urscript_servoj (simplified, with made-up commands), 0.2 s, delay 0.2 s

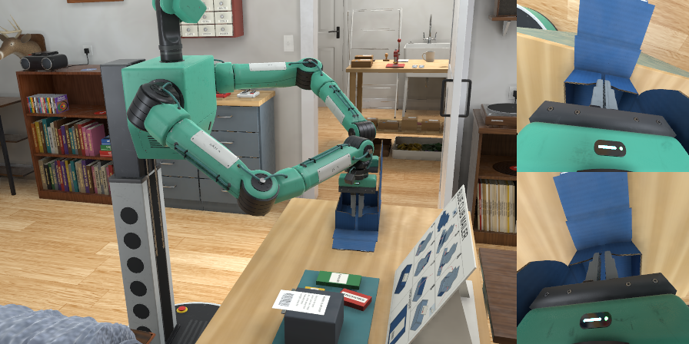R joints 56 18 -59 79 54 -99 -38, 654 -92 895, 1 1 -100, -100 5 -1, 9. L joints 91 21 -117 78 97 -64 -36, 662 109 893, 1 0 -100, 100 -3 1, 2. Torso joints 699. Base. Camera 686 -1646 1563, -20 92 -32, 98 20 -4
right: servoj([0.9816, 0.3138, -1.0334, 1.3718, 0.9478, -1.7301, -0.6689])
right: rq_move(234)
left: servoj([1.5901, 0.3595, -2.0346, 1.3556, 1.6862, -1.1232, -0.6309])
left: rq_move(250)
set_torso([0.699])
set_base([0.000, 0.000, 0.0000])

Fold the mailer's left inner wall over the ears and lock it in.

right: servoj([0.9705, 0.3081, -1.0412, 1.3502, 0.9399, -1.7100, -0.6781])
right: rq_move(232)
left: servoj([1.6332, 0.4602, -2.0110, 1.4563, 1.6715, -1.1227, -0.6080])
left: rq_move(255)
set_torso([0.697])
set_base([0.000, 0.000, 0.0001])
